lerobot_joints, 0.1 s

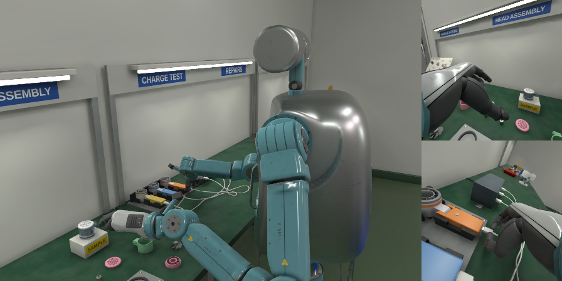R joints 34 7 -12 66 -32 -92 117, 546 -371 26, 32 -13 -94, -26 -97 4, 2, tips 18 34 106, 18 57 108, 7 45 63. L joints -12 31 1 132 3 -40 74, 469 277 207, 65 -44 -62, -74 -55 -39, 57, tips 15 3 125, 15 -96 125, 7 -44 74. Torso joints 362. Base. Camera -34 907 656, 34 -90 -26, -94 -34 -2
{"right_j1.pos": 33.7, "right_j2.pos": 7.4, "right_j3.pos": -11.9, "right_j4.pos": 65.8, "right_j5.pos": -31.6, "right_j6.pos": -91.8, "right_j7.pos": 117.0, "right_grip.pos": 2, "right_thumb_x.pos": 18.1, "right_thumb_y.pos": 34.1, "right_thumb_z.pos": 106.3, "right_index_x.pos": 18.3, "right_index_y.pos": 57.3, "right_index_z.pos": 108.0, "right_middle_x.pos": 6.6, "right_middle_y.pos": 44.9, "right_middle_z.pos": 62.5, "left_j1.pos": -11.8, "left_j2.pos": 31.1, "left_j3.pos": 1.3, "left_j4.pos": 131.6, "left_j5.pos": 2.8, "left_j6.pos": -39.7, "left_j7.pos": 73.6, "left_grip.pos": 60, "left_thumb_x.pos": 14.9, "left_thumb_y.pos": 2.6, "left_thumb_z.pos": 124.8, "left_index_x.pos": 15.0, "left_index_y.pos": -95.6, "left_index_z.pos": 125.4, "left_middle_x.pos": 6.6, "left_middle_y.pos": -43.7, "left_middle_z.pos": 74.4, "t1.pos": 361.9, "forward.pos": 0.0, "left.pos": 0.0, "turn_left.pos": 0.0}

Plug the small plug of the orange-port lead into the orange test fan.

{"right_j1.pos": 33.4, "right_j2.pos": 7.4, "right_j3.pos": -11.9, "right_j4.pos": 66.1, "right_j5.pos": -31.6, "right_j6.pos": -91.9, "right_j7.pos": 117.0, "right_grip.pos": 0, "right_thumb_x.pos": 19.4, "right_thumb_y.pos": 42.3, "right_thumb_z.pos": 102.8, "right_index_x.pos": 20.0, "right_index_y.pos": 48.7, "right_index_z.pos": 103.4, "right_middle_x.pos": 6.6, "right_middle_y.pos": 44.9, "right_middle_z.pos": 62.4, "left_j1.pos": -11.7, "left_j2.pos": 31.1, "left_j3.pos": 1.3, "left_j4.pos": 131.6, "left_j5.pos": 2.8, "left_j6.pos": -39.7, "left_j7.pos": 73.6, "left_grip.pos": 60, "left_thumb_x.pos": 14.9, "left_thumb_y.pos": 2.7, "left_thumb_z.pos": 124.7, "left_index_x.pos": 15.1, "left_index_y.pos": -95.5, "left_index_z.pos": 125.4, "left_middle_x.pos": 6.6, "left_middle_y.pos": -43.7, "left_middle_z.pos": 74.5, "t1.pos": 361.8, "forward.pos": 0.0, "left.pos": 0.0, "turn_left.pos": 0.0}
